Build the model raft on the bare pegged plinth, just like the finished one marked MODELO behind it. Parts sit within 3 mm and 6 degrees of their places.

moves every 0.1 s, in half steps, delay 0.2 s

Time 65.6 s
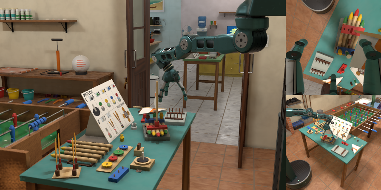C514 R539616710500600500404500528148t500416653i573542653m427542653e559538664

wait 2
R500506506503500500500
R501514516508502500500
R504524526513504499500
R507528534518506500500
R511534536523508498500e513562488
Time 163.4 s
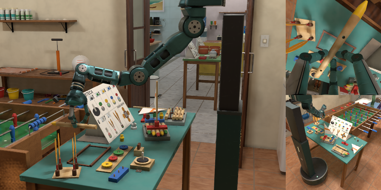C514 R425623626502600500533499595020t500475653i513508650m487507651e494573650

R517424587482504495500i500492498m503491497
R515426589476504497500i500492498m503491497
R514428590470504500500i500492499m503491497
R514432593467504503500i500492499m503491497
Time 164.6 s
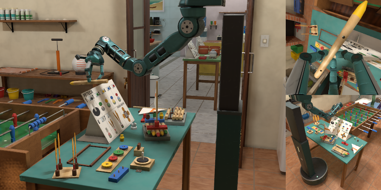C514 R435585685489590458545542579020t500475653i514508651m487507651e499570692

R554494596504520507500i499492498m503491497
R559498595507522505500i499492498m503491497
R563504591508524503500i499492498m503491497
R569512586511524503500i499492498m503491497
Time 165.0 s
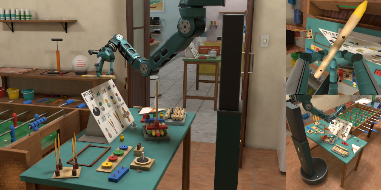C514 R445583706478590462553544573020t500475653i514508651m487507651e509572702

R572516583511526503500i499492498m503491497
R577520579511528501500i499492498m503491497
R578524575511530501500i499492498m503491497
R581530569513530499500i499492498m503491497
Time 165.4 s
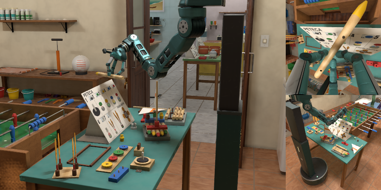C514 R459586725469591473565541564020t500475653i514508651m487507651e520577707

R582538564513532499500i499492498m503491497
R582544558514534498500i499492498m503491497
R582552552514534498500i499492498m503491497
R583556547514534498500i499492498m503491497
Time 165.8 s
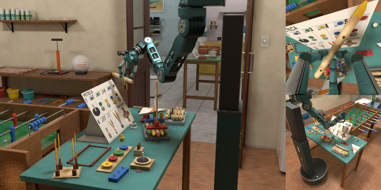C514 R476593740464593489578536551020t500475653i514508651m487507651e533583708

R583562541513534496500i499492498m503491497
R582566537512532495500i499492498m503491497
R580568533509532492500i499492498m503491497
R579570531506530492500i499492498m503491497
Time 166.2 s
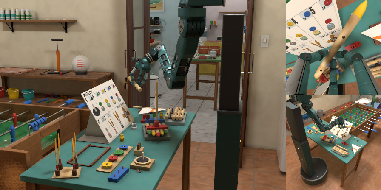C514 R493605751465594507589531534020t500475653i514508651m487507651e544591701

R581570530505528490500i499492498m503491497
R582570528503526489500i499492498m503491497
R582568528499524487500i499492498m503491497
R582568528494524487500i499492498m503491497
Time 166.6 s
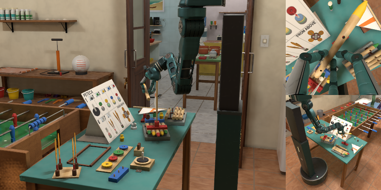C514 R510620758473595517596524515020t500475653i514508651m487507651e552596692

R585564528491522487500i499492498m503491497
R588562529488522487500i499492498m503491497
R588556526486520488500i499492498m503491497
R582550523483518491500i499492498m503491497
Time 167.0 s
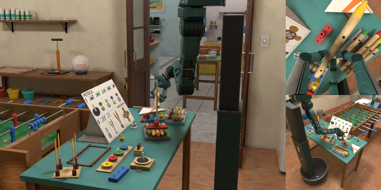C514 R528634764485598516599515498020t500475653i514508651m487507651e556597690

R571540519483516493500i499492498m503491497
R556526514486512494500i499492498m503491497
R536514508492508497500i499492498m503491497
R517506504i499492498m503491497
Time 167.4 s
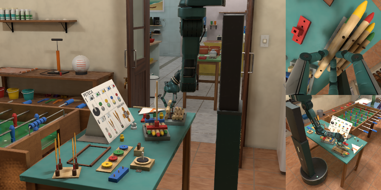C514 R545644769492600505598509484020t500475653i514508651m487507651e561594696

R503502500i499492498m503491497
Ri499492498m503491497
Ri499492498m503491497
Ri499492498m503491497
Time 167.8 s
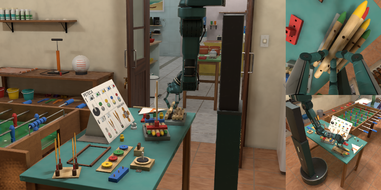C514 R548646770493600503598507482020t500475653i514508651m487507651e562593699

Ri499492498m503491497
Ri499492498m503491497
Ri499492498m503491497
Ri499492498m503491497
Ri499492498m503491497
Ri499492498m503491497
Ri499492498m503491497
R500500500499500499500i499492498m503491497
R500504500i499492498m503491497
R500508500499500496500i499492498m503491497
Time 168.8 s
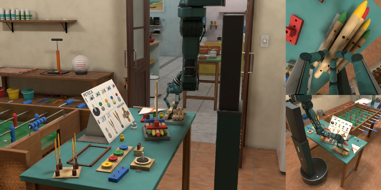C514 R548646769493600503598507482020t500475653i514508651m487507651e562593699

R499510499i499492498m503491497
R499508499i499492498m503491497
R500508500i499492498m503491497
R501510501i499492498m503491497
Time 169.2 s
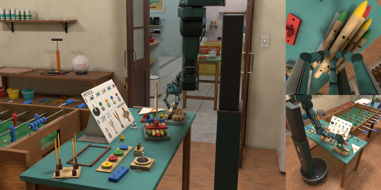C514 R548647769496600502598505482020t500475653i514508651m487507651e562592699

R500510500i499492498m503491497
R500510500i499492498m503491497
R500508500i499492498m503491497
R500508500i499492498m503491497
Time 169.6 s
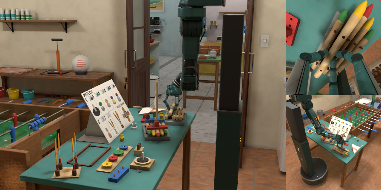C514 R548649769496600502598505482020t500475653i514508651m487507651e562592699

Ri499492498m503491497
Ri499492498m503491497
Ri499492498m503491497
Ri499492498m503491497
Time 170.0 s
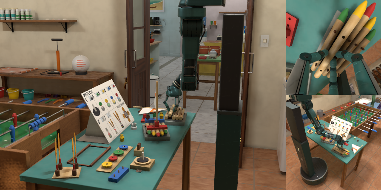C514 R548651769496600502598505482020t500475653i514508651m487507651e562592699

Rt500513495i499495499m503494498
Rt500505498i500498499m501497499
Rt500499500i501500500m499500500
R497500500t500499500i501501500
Rt500499500i502501500m498501500
Rt500499499i503502500m497501500
Rt500496499i506504500m494504500
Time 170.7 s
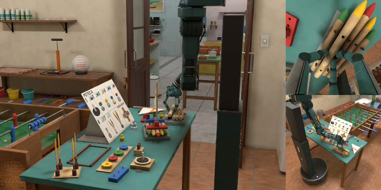C514 R548651770496600503598505482023t500473653i514508651m487508651e562592699

R500500500t500490499i513508501m484509500
Rt500486500i517510502m478513501
Rt500485500i518510502m480511501
Rt500491500m488507501
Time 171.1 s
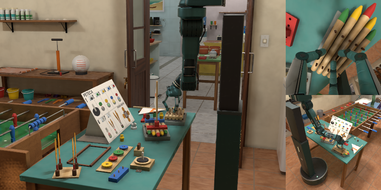C514 R547651769496600503598505482041t500466652i523513651m477513651e562592699

Rt500497500m494504500
Rm496502501
hold
R497502500
